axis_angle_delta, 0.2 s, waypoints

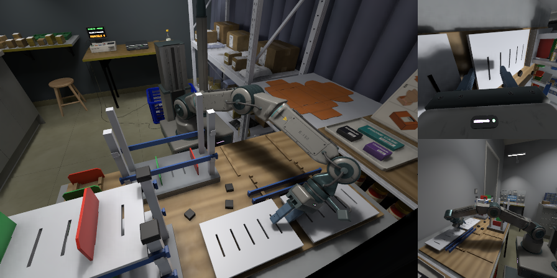R 709 40 868, -7 -67 -74, -8 -73 67, 57. Base. Camera 881 -273 1420, -70 33 -63, 44 90 -1

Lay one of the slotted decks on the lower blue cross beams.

position: 0.0 -0.2 0.1; rotation: -0.99 0.12 0.01 3.6; gripper: 5.7
